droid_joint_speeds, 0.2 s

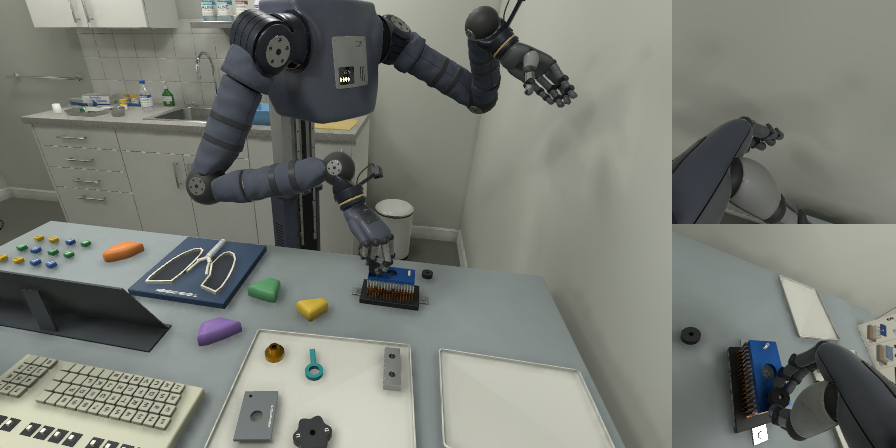R joints -17 26 -23 131 -7 -75 42, 363 -189 84, 0 1 -100, 99 -12 0, 18, tips 14 30 124, 23 62 125, 6 65 125, -10 43 56, -22 42 51. L joints 51 38 -36 134 24 -113 126, 531 183 420, 60 -45 -66, -50 -86 13, 96, tips 15 12 123, 21 -106 124, 4 -106 125, -13 -107 122, -28 -104 102. Torso joints 856. Base. Camera 758 -741 535, -60 65 -46, 73 68 0

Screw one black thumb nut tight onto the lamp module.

[0.18, -0.92, -0.16, -0.25, -1.36, -1.09, 1.19, 0.97, 0.000, 0.000, 0.000, 0.000, 0.000, 0.000, 0.000, 0.000, 0.000, 0.000, 0.000, 0.000, 0.000, 0.000, 0.000, 0.02, -0.02, -0.01, 0.00, 0.00, -0.03, 0.00, 0.00, 0.000, 0.000, 0.000, 0.000, 0.000, 0.000, 0.000, 0.000, 0.000, 0.000, 0.000, 0.000, 0.000, 0.000, 0.000, -0.004, 0.000, 0.000, 0.00]
